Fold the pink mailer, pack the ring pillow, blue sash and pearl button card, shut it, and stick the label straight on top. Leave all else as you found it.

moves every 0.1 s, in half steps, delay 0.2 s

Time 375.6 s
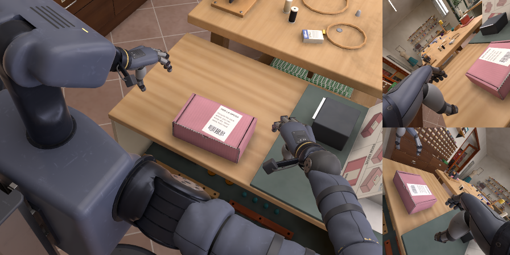C551 R563710405496594534488466593080t515499624i521594625m504594625r487595622l473596607e569652290 L477709466521596518425528440080t515501624i521406625m504406625r487405622l473405607e373646466

hold
hold
L499500499
hold
L500500497
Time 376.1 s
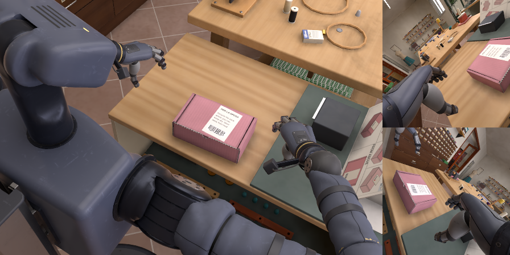C551 R563710405496594534488466593080t515499624i521594625m504594625r487595622l473596607e569652290 L474709468520597516423525441080t515501624i521406625m504406625r487405622l473406607e370645464

hold
hold
hold
hold
hold
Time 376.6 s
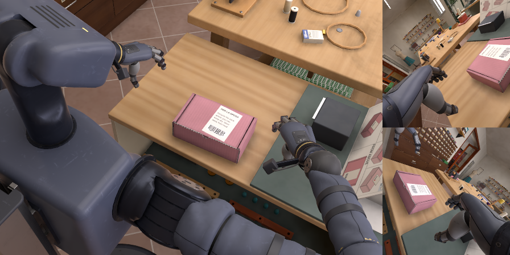C551 R563710405496594534488466593080t515499624i521594625m504594625r487595622l473596607e569652290 L474709467520597516424525441080t515501624i521406625m504406625r487405622l473406607e370645464

hold
hold
hold
hold
hold
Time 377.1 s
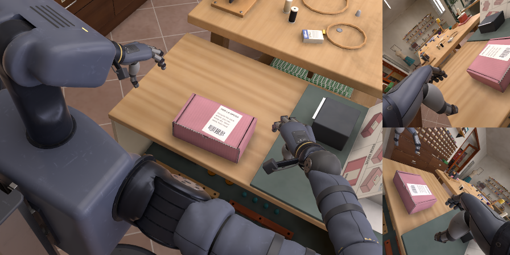C551 R563710405496594534488466593080t515499624i521594625m504594625r487595622l473596607e569652290 L474709467520597516424525441080t515501624i521406625m504406625r487405622l473406607e370645464

done
